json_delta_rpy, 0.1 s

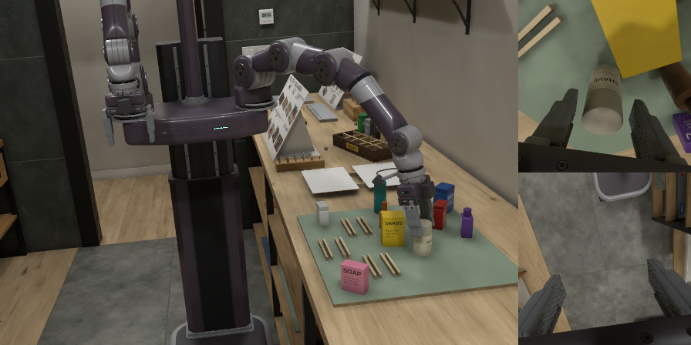R 307 -165 316, 0 0 -100, 0 100 0, 94. L 528 540 81, 17 16 -97, -70 71 0, 60. Base. Camera 1725 42 705, -94 8 -34, 11 99 -7

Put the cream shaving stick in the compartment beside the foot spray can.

{"left": {"position": {"x": -0.3, "y": -0.2, "z": 0.3}, "rotation": {"roll": -0.1, "pitch": 0.1, "yaw": 0.0}}}
